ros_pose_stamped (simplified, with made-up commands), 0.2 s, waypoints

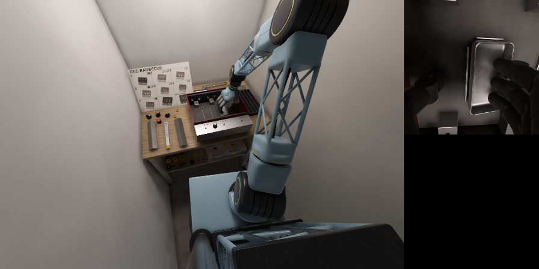R 689 -72 56, -1 10 -99, -13 99 10, 67, tips 0 -51 174, 30 40 178, 0 39 178, -30 39 178. Base. Camera 9 195 795, 53 -7 -84, -13 -99 0
pose: {position: {x: 0.6889, y: -0.0718, z: 0.0560}, orientation: {x: 0.065, y: -0.997, z: -0.052, w: 0.003}}
gripper: {position: 0.0671}
thumb: {thumb_x: 0.0000, thumb_y: -0.0510, thumb_z: 0.1743}
index: {index_x: 0.0303, index_y: 0.0397, index_z: 0.1780}
middle: {middle_x: 0.0000, middle_y: 0.0394, middle_z: 0.1779}
ring: {ring_x: -0.0303, ring_y: 0.0391, ring_z: 0.1779}
base: {forward: 0.0000, left: 0.0000, turn_left: 0.000}

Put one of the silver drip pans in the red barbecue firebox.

pose: {position: {x: 0.6948, y: -0.0684, z: 0.1149}, orientation: {x: 0.065, y: -0.996, z: -0.054, w: 0.003}}
gripper: {position: 0.0660}
thumb: {thumb_x: 0.0000, thumb_y: -0.0458, thumb_z: 0.1756}
index: {index_x: 0.0303, index_y: 0.0418, index_z: 0.1780}
middle: {middle_x: 0.0000, middle_y: 0.0416, middle_z: 0.1780}
ring: {ring_x: -0.0303, ring_y: 0.0431, ring_z: 0.1788}
base: {forward: 0.0002, left: 0.0000, turn_left: 0.000}
